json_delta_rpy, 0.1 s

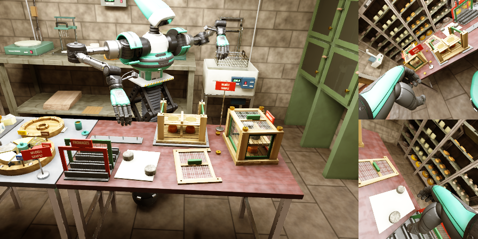R 445 -504 239, 0 0 -100, 97 -25 0, 77, tips 15 1 124, 21 92 126, 4 93 125, -12 93 122, -28 96 106. L 323 307 384, 0 0 -100, -79 61 0, 32, tips 15 -24 124, 21 -70 125, 4 -70 125, -13 -71 122, -28 -73 109. Base. Camera 1325 -1009 766, -63 61 -47, 68 73 3

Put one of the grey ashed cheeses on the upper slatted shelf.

{"right": {"position": {"x": 0.0, "y": -0.1, "z": -22.4}, "grip": 0.61, "thumb": {"thumb_x": 0.0, "thumb_y": 2.1, "thumb_z": -0.5}, "index": {"index_x": 0.0, "index_y": -1.7, "index_z": -0.1}, "middle": {"middle_x": 0.0, "middle_y": -3.1, "middle_z": 0.0}, "ring": {"ring_x": 0.0, "ring_y": -1.1, "ring_z": 0.0}}}
